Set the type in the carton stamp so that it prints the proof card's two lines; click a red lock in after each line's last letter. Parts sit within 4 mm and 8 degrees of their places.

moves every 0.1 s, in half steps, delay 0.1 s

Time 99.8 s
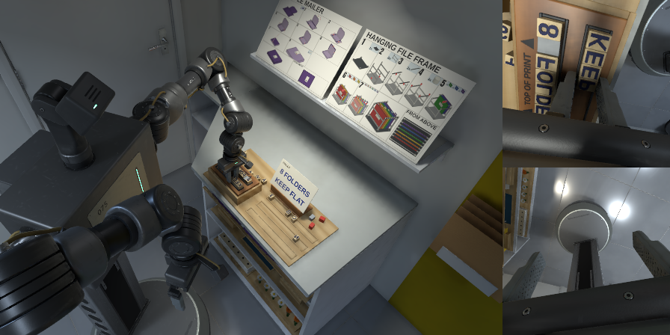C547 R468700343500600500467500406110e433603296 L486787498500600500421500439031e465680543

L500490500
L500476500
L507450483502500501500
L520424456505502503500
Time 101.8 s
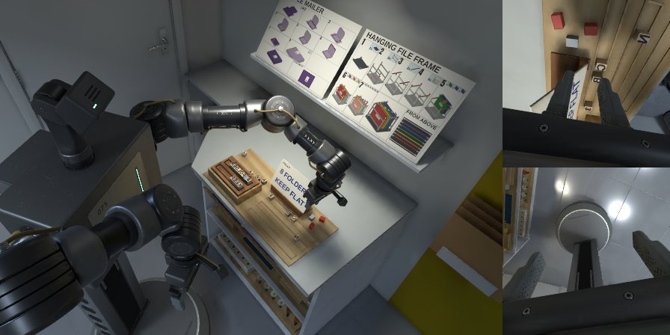C547 R468700343500600500467500406110e433602296 L565777457487598516419499442031e522684461

L515586517e490588450
L496560517e490558486
L492536512
hold
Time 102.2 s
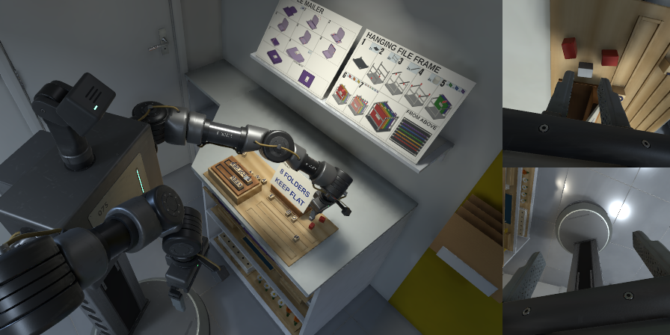C547 R468700343500600500467500406110e433603296 L569792459488598517419500442031e521696454

hold
hold
hold
hold
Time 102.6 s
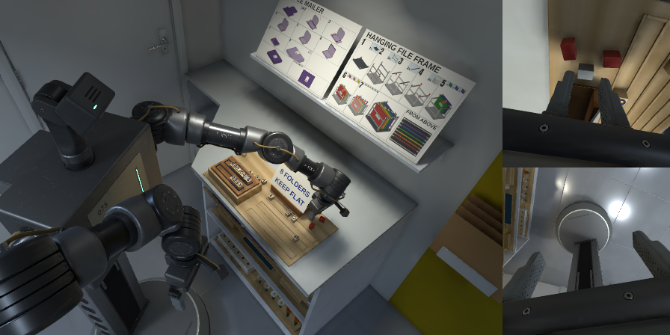C547 R468700343500600500467500406110e433603296 L568793459488598517419500442031e521697454

L492506504511488488503
L488510507522478474500
L491510506519480475500
L497512505
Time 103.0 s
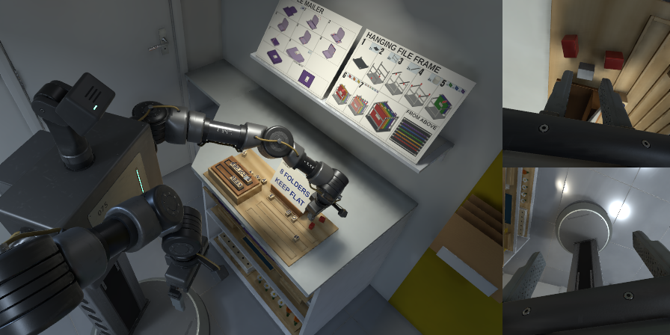C547 R468700343500600500467500406110e433603296 L567794460497597525425514435034e521694462

L499512504
L499512502
L499516504
L498520506
